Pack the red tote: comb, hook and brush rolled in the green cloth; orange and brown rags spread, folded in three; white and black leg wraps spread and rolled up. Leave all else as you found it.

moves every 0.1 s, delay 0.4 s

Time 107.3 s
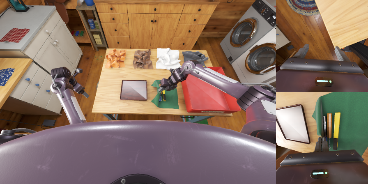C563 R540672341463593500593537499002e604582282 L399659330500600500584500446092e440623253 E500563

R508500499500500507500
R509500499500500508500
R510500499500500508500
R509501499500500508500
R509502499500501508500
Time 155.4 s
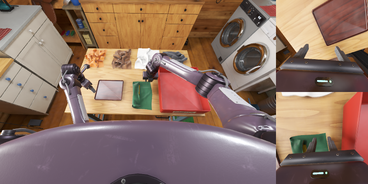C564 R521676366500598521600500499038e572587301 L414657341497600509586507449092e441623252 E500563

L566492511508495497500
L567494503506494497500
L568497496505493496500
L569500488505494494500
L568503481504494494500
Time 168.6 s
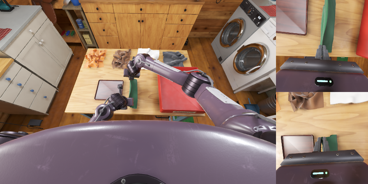C564 R481666368482592535598518502006e557589302 L480666314517593533599483496002e420618221 E500563

R496510499501500501500 L496511499
R496510500501500501500 L496511499500501499500
R496511498 L496510499
R497510498501500501500 L497510499
R497509499 L497510499
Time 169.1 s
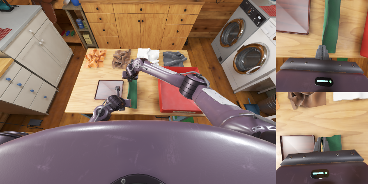C563 R478671368481591537598520502006e555590302 L477671314518593533598482496002e421618219 E500563

R499509499 L498509499
R499508499 L499509499
R499508499 L499508500
R499508499 L499508499
R500508499 L499508499
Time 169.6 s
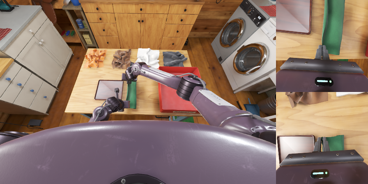C563 R476677368480590538598521503006e552592301 L475677314519592533598481495002e421618218 E500563

L500505499
hold
hold
R501499499
hold
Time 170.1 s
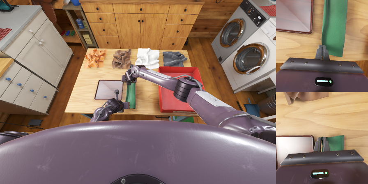C563 R475682368480590538598521503006e549593300 L474682314519592533598481495002e420618218 E500563

hold
R500499499500500500510 L501501499501500500514
L501502499
L501501499500500500500
R501499499
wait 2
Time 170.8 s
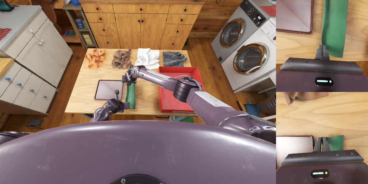C563 R475682368480590538598521503006e549593300 L475683314519592534598481495002e419617219 E500563

hold
L500499499
R499498499 L497499499
R497498499 L493500499
R496497499 L492500499
R496497499 L492499499
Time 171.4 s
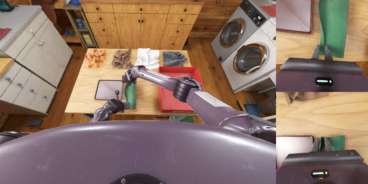C563 R475682368480590538598521503016e549593300 L475683314519592533598481495016e420617219 E500563

R497497499 L492499499
R497498499 L492500499e499499500
R496498499 L492500499e499499500
R496497498500500500505 L491499499500500500505e501500499
R498493498 L491494499
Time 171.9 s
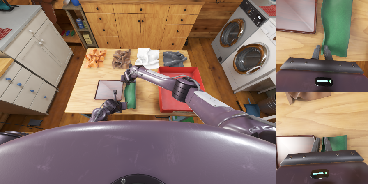C563 R473681368480590538598521503016e547593300 L471683314520592533598481495016e420617217 E500563

R499489497500500500509 L490489499500500500509
R499488496 L490487499
R499488496500500500514 L490488499500500500509
R499488497 L490488500
R499489497e502495504 L490489500
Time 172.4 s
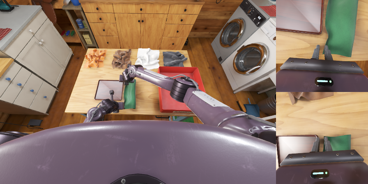C563 R471679368480590538598521503016e546592300 L465681314520592533598481495016e420616214 E500563

R500493497 L495493499
L499497499
hold
hold
hold
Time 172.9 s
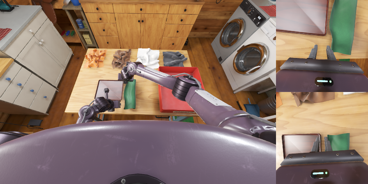C563 R470673366480590538598521503024e548591301 L459675315520592533598481495030e424617212 E500563

hold
R503499496500500500505 L495498500500500501500
R505499492499500499514 L489496500499499502500
R508499487497500497500 L483493501499499503500
R509498483496500496518 L477491502499500504503
R510499482496500496500 L474491502499500504500
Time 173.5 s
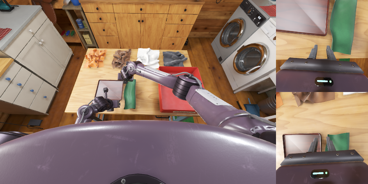C563 R470673366480591537598521503030e549591301 L458674315519592533598481495030e425617212 E500563

R511499483496501496509 L474492502498499503504
R511499483496501496500 L474492502498499503500
R510498482496500496509 L475491502498500504506
R510498482496500496500 L474491502498500504500e524507522
R510499484496500496500 L476492502499499504500e528505524
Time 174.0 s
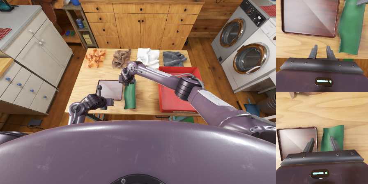C563 R475673358486594531599514501063e551592300 L446670316513594531599487497030e432619216 E500563

R507499490 L487495500e509503517
R503499496 L497498499499500501500e483501508
Le468499502
Le464497500
Le462496500
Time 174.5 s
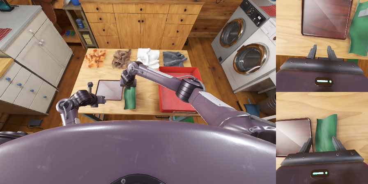C563 R479673350492596525600508500072e553594299 L433666317508595529600493498036e443622225 E500563

Le460493501
Le460490502
Le461488504
Le461486505
Le461484507
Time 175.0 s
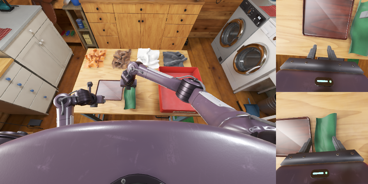C563 R479673350493597525600508500072e553594299 L433667317507596529600493498036e423620225 E500563

Le463482509
Le465480511
Le467478513
Le469477514
Le471477515
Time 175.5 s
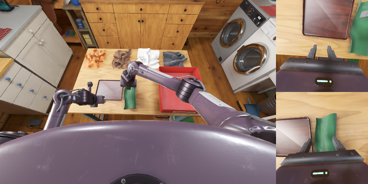C563 R479673350493597525600508500072e553594299 L433667317507596528600493498036e402611227 E500563

R501499498500500500509 Le474477517
R504499494499500499500 L492496500500500501500e480480513
R508498487497501497519 L481493501499500503503e488486508
R511498483496501496500 L476491501499500503500
R511498482496500496523 L474490502499499503500
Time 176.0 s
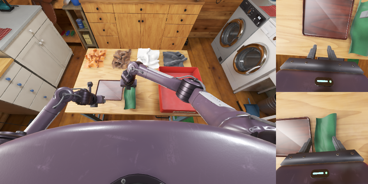C563 R480673350493597525600508500072e553594299 L433667317507596528600493498036e385598234 E500563

R509499485497500497500 L478492501498499503500
R507499488497500498500 L484494501499500503500
R505499493498500498500 L491496500
hold
hold
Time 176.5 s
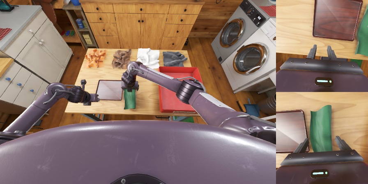C563 R484672342499598519600502499095e554595298 L421663319502596526600498499036e380592237 E500563

hold
hold
hold
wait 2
R502500498
hold
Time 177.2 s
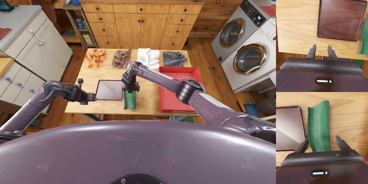C563 R485672340500598517600500499095e553596298 L418662319501597526600500499039e379590237 E500563

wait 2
R502504500500500500495
R504509500
R506511499
R505510499
R503509499500500501495
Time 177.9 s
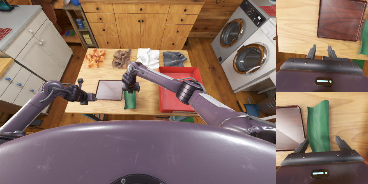C563 R485673340500598517600500499095e553596298 L418662319501596526600500499039e379590237 E500563

R501509499
R501509499500500500495
R501509498
R501509499
R501508499
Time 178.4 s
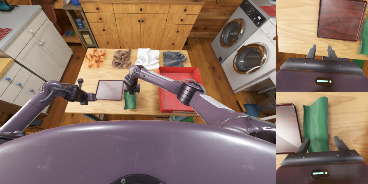C563 R487679341500599517600500499085e555597296 L418662319501596526600500499039e379590237 E500563

hold
hold
hold
R501499499501500500495
R500499499
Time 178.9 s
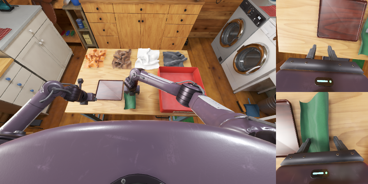C563 R487684340500599517600500499080e554598296 L418662319501597526600500499039e379590237 E500563

R500500499
hold
hold
hold
R501499499500500500495
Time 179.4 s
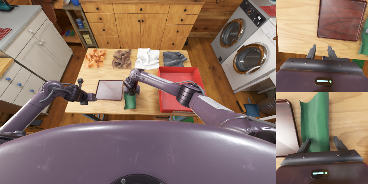C563 R487684341500598518600500499079e554598296 L418662319501596526600500499039e379590237 E500563

R500499499
R500499499500500500497
hold
R501499499500500501495
R500499499e498497503
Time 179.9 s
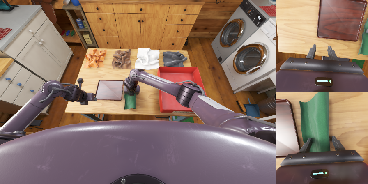C563 R487684340500598518600500499067e554598296 L418662319501596526600500499039e379590237 E500563

hold
hold
hold
R500499499500500500495
hold
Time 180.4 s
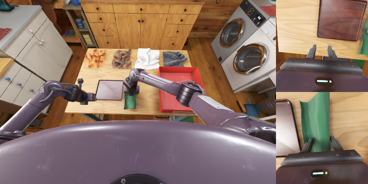C563 R486684341500598518600500499062e554598296 L418662319501597526600500499039e379590237 E500563

R500499499500500500497
hold
hold
hold
R501499499500500500495
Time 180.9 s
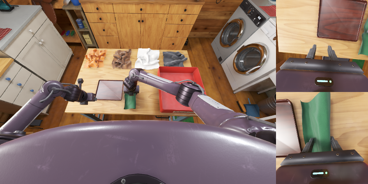C563 R486684341500598517600500499054e553597296 L418662319501596526600500499039e379590237 E500563

hold
R500499499500500500497
hold
hold
hold
R501499499501500500495
